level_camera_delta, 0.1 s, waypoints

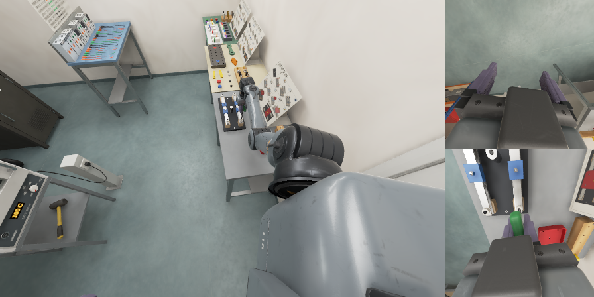R 135 744 727, 1 100 5, 96 -2 26, 20. L -469 703 -243, 0 100 0, 22 0 98, 94. Base. Head -77 60. Camera 1755, 0 87 50, 100 0 0

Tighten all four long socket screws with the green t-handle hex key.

R500500499500476499491 L500500500 B500500500 E500500
